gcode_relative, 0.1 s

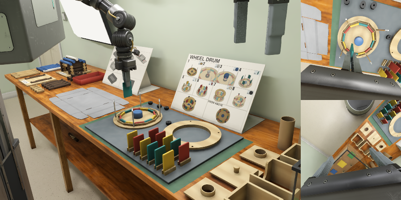R 540 -284 472, 0 0 -100, 0 100 0, 110. L 312 489 181, 0 0 -100, 54 -84 0, 5. Base. Camera 319 -732 552, 7 93 -35, 99 -10 -6

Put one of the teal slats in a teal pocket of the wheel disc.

T2 G91 G1 X-3.4 Y12.1 Z0.2 A0.0 B0.0 C0.0 S0.0
